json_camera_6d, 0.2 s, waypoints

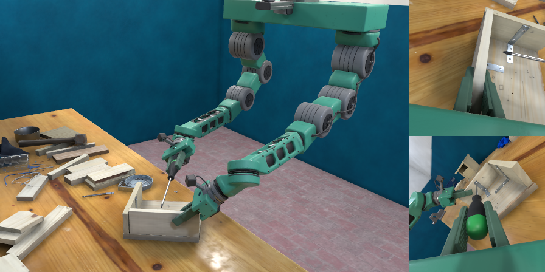R -103 113 1342, -11 48 -87, -81 46 36, 27. L -84 238 1141, -77 57 27, 6 -36 93, 14. Base. Camera 692, 2 -93 -36
{"right": {"position": [-0.103, 0.113, 1.342], "rotation": [-0.574, -0.747, -0.334, -0.811, 0.464, 0.357], "gripper": 0.027}, "left": {"position": [-0.084, 0.238, 1.141], "rotation": [-0.631, -0.737, -0.241, 0.060, -0.356, 0.932], "gripper": 0.014}, "base": [0.000, 0.000, 0.000]}

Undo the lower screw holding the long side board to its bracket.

{"right": {"position": [-0.108, 0.130, 1.345], "rotation": [-0.638, -0.666, -0.387, -0.768, 0.514, 0.382], "gripper": 0.001}, "left": {"position": [-0.085, 0.238, 1.142], "rotation": [-0.632, -0.738, -0.235, 0.064, -0.352, 0.934], "gripper": 0.000}, "base": [0.000, 0.000, 0.000]}
